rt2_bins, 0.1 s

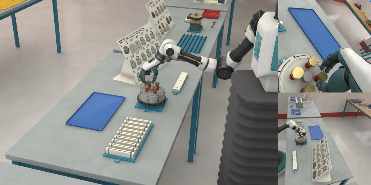R 534 -345 126, 0 -2 -100, 99 17 0, 26, tips 15 26 124, 24 67 126, 6 67 126, -10 40 64, -21 39 58. Base. Camera 482 1543 1054, 5 -88 -47, -100 -6 1

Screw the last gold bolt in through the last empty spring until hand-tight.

0 127 128 128 129 129 168 186 128 128 128 128 128 128 129 128 128 128 128 129 128 128 129 128 128 128
